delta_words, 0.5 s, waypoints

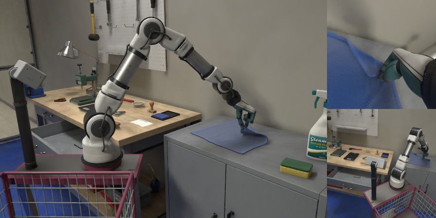R 359 452 1237, 1 100 0, 100 -1 9, 0, tips 16 37 125, 17 51 125, 6 45 63, -10 43 56. Camera 684, -1 28 96, 100 3 0

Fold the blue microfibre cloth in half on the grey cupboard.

R left 42 up 2 near 45 ccw 23 tipleft 1t503531486i506470484m500500501r500500500
